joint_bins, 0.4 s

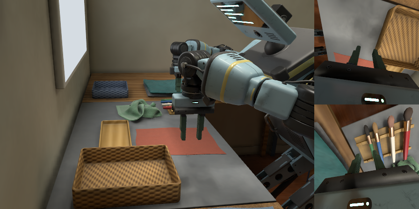R joints 82 89 -37 117 97 -97 33, 401 -453 83, 0 7 -100, 8 99 7, 36. L joints 134 48 -85 105 99 -100 -32, 510 245 132, -1 1 -100, 100 0 -1, 36. Torso joints 285. Base. Camera 720 987 472, -14 -94 -31, -99 14 2

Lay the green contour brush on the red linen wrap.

156 112 109 128 119 113 130 83 128 128 128 128 128 128 128 83 129 128 128 128
